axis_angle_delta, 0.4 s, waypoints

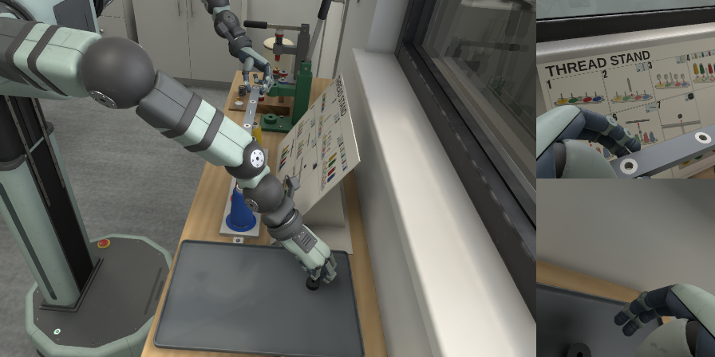R 658 -310 838, 13 17 -98, 83 -56 1, 38, tips 13 14 105, 20 65 105, 5 65 105, -8 34 55. L 499 133 990, -1 -71 -70, -100 1 1, 22, tips 12 -22 104, 20 -57 105, 6 -57 105, -8 -34 55. Base. Camera 558 -787 1430, -1 78 -62, 100 6 7

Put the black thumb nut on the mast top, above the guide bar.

right position: 0.2 0.4 -1.2; rotation: -0.48 0.72 0.50 2.2; gripper: 4.0; thumb: 0.0 -0.1 0.0; index: 0.0 0.1 0.0; middle: 0.0 0.1 0.0; ring: 0.0 0.0 0.0
left position: 0.0 -0.1 0.0; rotation: 0.06 -1.00 -0.03 0.1; thumb: 0.1 0.0 0.0; index: 0.0 0.1 0.0; middle: -0.1 0.1 0.0; ring: 0.0 0.0 0.0
base: 0.0 0.0 0.0
